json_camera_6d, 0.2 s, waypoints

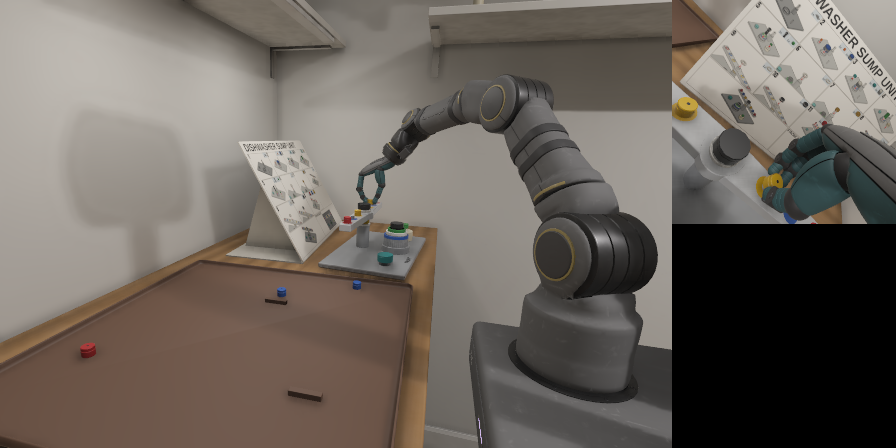R 88 -63 963, -3 97 23, -93 -11 35, 9, tips 13 27 104, 21 49 105, 6 48 105. Base. Camera 283, 3 -97 -23
{"arm": {"position": [0.088, -0.063, 0.963], "rotation": [-0.364, 0.202, -0.909, -0.931, -0.110, 0.348], "gripper": 0.009, "thumb": [0.013, 0.027, 0.104], "index": [0.021, 0.049, 0.105], "middle": [0.006, 0.048, 0.105]}, "base": [0.000, 0.000, 0.000]}

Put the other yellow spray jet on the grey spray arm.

{"arm": {"position": [0.088, -0.059, 0.965], "rotation": [-0.364, 0.201, -0.909, -0.931, -0.110, 0.348], "gripper": 0.000, "thumb": [0.014, 0.034, 0.102], "index": [0.020, 0.045, 0.103], "middle": [0.005, 0.046, 0.104]}, "base": [0.000, 0.000, 0.000]}
